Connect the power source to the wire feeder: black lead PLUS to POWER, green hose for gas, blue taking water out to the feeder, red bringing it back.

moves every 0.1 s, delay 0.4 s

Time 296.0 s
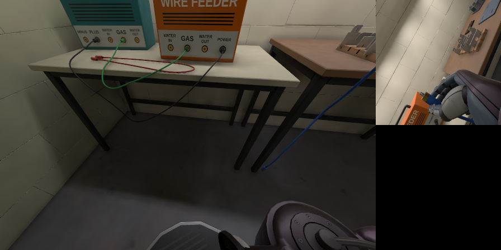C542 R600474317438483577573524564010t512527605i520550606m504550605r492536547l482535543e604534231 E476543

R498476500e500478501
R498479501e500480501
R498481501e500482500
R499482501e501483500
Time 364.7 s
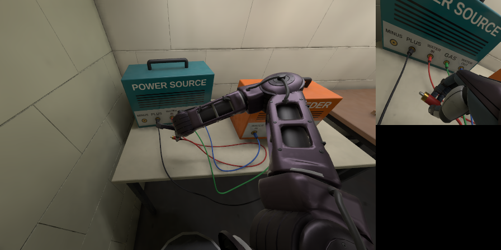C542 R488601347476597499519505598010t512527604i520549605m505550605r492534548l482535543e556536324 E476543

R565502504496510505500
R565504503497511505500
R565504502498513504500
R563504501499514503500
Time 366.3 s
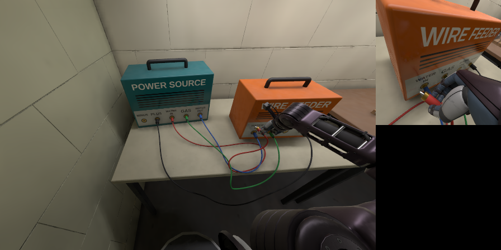C542 R586600353467592522583517554010t513527604i520550605m505550605r491535547l482535543e606556268 E476543

R536518505501511500500e498504508
R533520506501510500500
R532520506501509501500
R531521506501509501500
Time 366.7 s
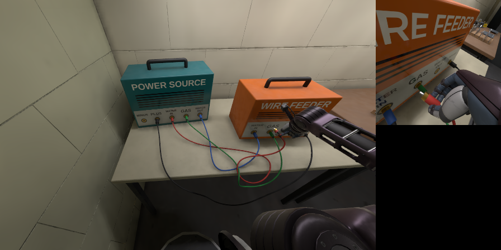C542 R605604353474592529592515535010t513527604i520550605m505550605r491535547l482535543e607555265 E476543

R529519506501509501500
R525517505501508500500
R520513504501506500500
R513509502501504500500
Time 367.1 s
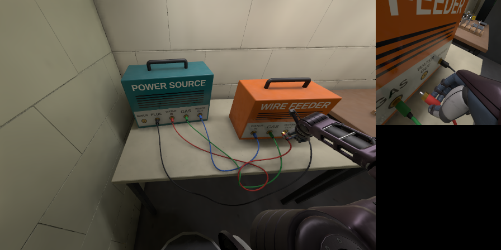C542 R622614356477591533597517520010t513526604i520550605m505550605r491535547l482535543e606557268 E476543

R507504501
hold
hold
hold
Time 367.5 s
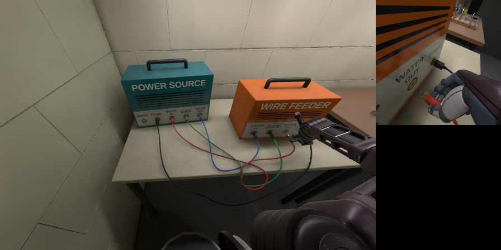C542 R632621358480591537598518510010t513526604i520550605m505549604r491535547l482535543e605556275 E476543

hold
hold
R498499500
hold
Rt501520492i498491497m500493497r500501500
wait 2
R499500505
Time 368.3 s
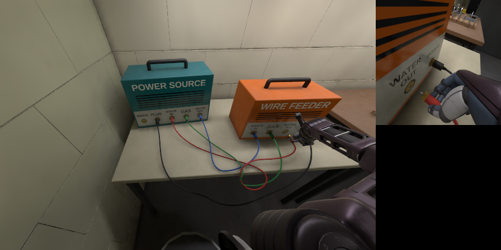C542 R633622358480591537598517509010t513526604i520550605m505549604r491535547l482535543e604556276 E476543

R500501511
R500501515
R499501514499500499500
R498500510
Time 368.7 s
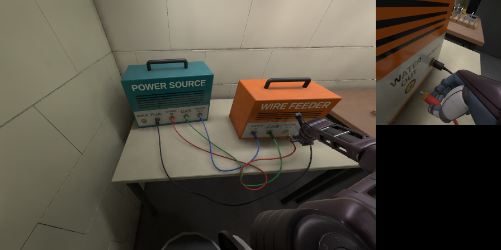C542 R633622358480591537598517509010t513527604i520551606m505550605r491536547l482535543e604556276 E476543

R498499506
R498498503501500500500
R498497502
R499496502
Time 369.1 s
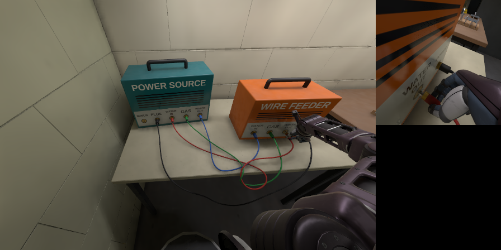C542 R634622364481591536598517509010t513527604i520551606m505550605r491536547l482535543e602554283 E476543

R499495502
R498494501
R498494501
hold
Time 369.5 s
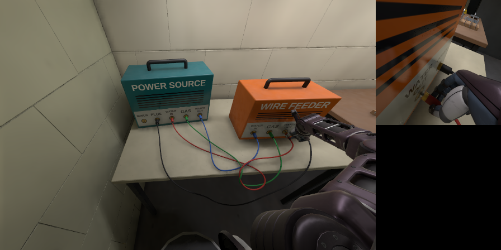C542 R634622365481591537598517509010t512527604i520550606m505550605r491536547l482535543e601554285 E476543

R498499501
R498500501
hold
hold
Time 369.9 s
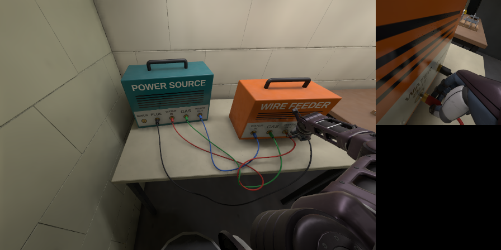C542 R634620365481591537598517509010t511527604i520550606m505550605r491536547l482535543e601554284 E476543

R494499505t504524490i498487495m499489494
R490500509t507538477i496479490m499481489r500500501l500500501
R489500512t510545466i495474485m498476484
R490500514m499477485
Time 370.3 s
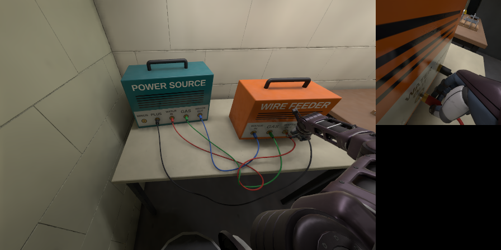C542 R634621365481591537598517509010t511527604i520550606m505550605r491536547l482535543e601554284 E476543

R489501517t510545465i493473485m500476484r500500499
R488501518i494472484m499475484l500500499
R489500517e494502510
R490500514
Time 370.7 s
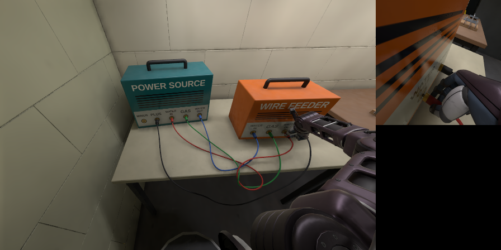C542 R633621367482591537598517508008t511529603i521549605m504550604r492536548l482535543e600554287 E476543

R492499507
R494497501
R494497500
hold
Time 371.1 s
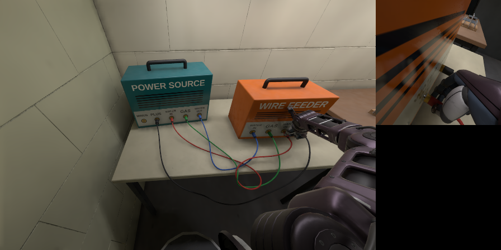C541 R633621369482592536598516507008t507529603i519549605m504550605r492536547l481535543e598553291 E476543

hold
hold
hold
R496499503t509540473i495474487m499478487r500501500
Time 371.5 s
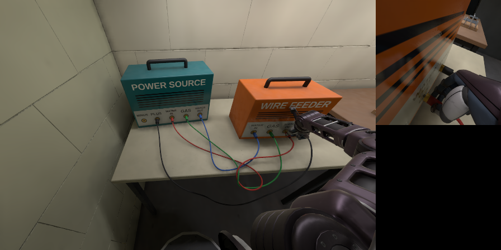C542 R633620366482591537598517508008t510530603i520550605m505550605r492536547l481535543e600554286 E476543

R498500501502499500500t507535480i496478490m499481489
R498500500503499500500t505530485i497481492m499484492
R498500500505500501500t504527488i497483493m499486493
R498499500505500501500t504525489i499485494m497487494
